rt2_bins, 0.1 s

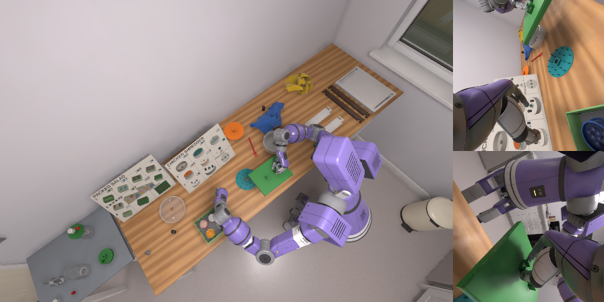R 360 25 212, 20 63 -75, -95 30 0, 8, tips 15 31 124, 16 62 125, 7 45 63, -10 43 56. L 565 334 188, 58 11 -81, -18 98 0, 35, tips 15 -13 124, 15 -81 125, 6 -44 74, -10 -40 66. Base. Camera 271 455 1471, 29 -27 -92, -81 -57 -9

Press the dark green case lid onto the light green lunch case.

0 128 128 128 128 128 128 255 128 128 128 128 128 128 128 128 128 128 128 128 128 128 128 128 128 128 163 128 128 128 128 128 128 128 128 128 128 128 128 130 139 128
